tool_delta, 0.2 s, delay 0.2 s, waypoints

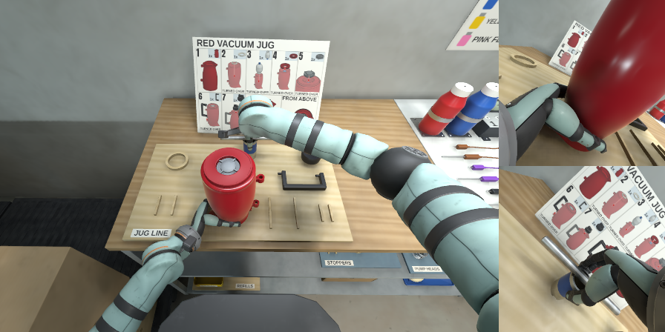R 2 492 474, 0 100 0, 1 0 100, 35, tips 13 15 104, 21 63 105, 5 63 105. L -45 528 271, 93 24 29, 30 0 -95, 81, tips 12 7 104, 18 -92 102, 4 -86 106. Base. Head 0 48. Camera 1418, 0 79 61, 100 0 0

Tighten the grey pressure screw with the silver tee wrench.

R501497471500500499485t501515497i499491498m500493498 L501500500500499500488t501476503i500510503m500520499 B500500500 E501499
